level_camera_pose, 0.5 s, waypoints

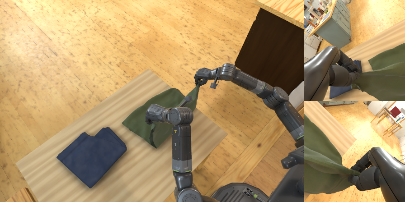R 267 1042 776, -10 99 7, -80 -12 58, 0, tips 14 38 124, 21 49 125, 5 48 125, -13 47 122, -28 49 109. L 10 915 482, -12 99 8, 80 14 -58, 0, tips 15 -44 124, 22 -52 126, 4 -51 124, -13 -47 122, -28 -49 109. Base. Camera 1965, 0 85 53, 100 1 0
R567760444490599507420488558000t500500500i500500500m500500500r500500500l500500500 L502729371488599508580514442000t500500500i500500500m500500500r500500500l500500500 B500500500

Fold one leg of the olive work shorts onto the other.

R562762447491599506420489559000t507543474i496475486m500487493 L495732376488599508580514442000t507459474i496528486m502509496
